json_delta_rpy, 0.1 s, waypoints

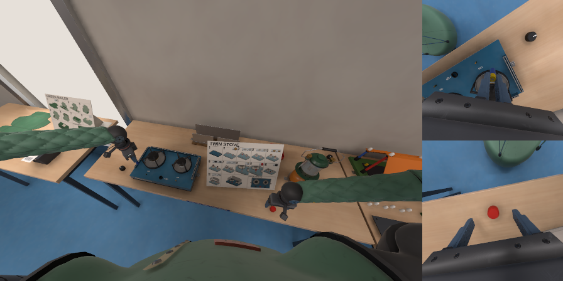R 343 -369 50, 0 0 -100, 25 97 0, 84. L 625 409 169, 1 0 -100, 86 52 1, 12. Base. Head -4 49. Camera 138 -5 859, 66 -4 -75, -7 -100 0

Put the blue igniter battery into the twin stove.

{"right": {"position": {"x": 0.1, "y": 0.4, "z": 0.1}, "rotation": {"roll": 0.1, "pitch": 0.4, "yaw": 0.1}}, "left": {"position": {"x": -40.6, "y": -81.0, "z": -14.0}, "rotation": {"roll": 0.1, "pitch": 0.3, "yaw": -0.1}, "grip": 0.00}, "head": {"pan": 0.2, "tilt": -0.5}}
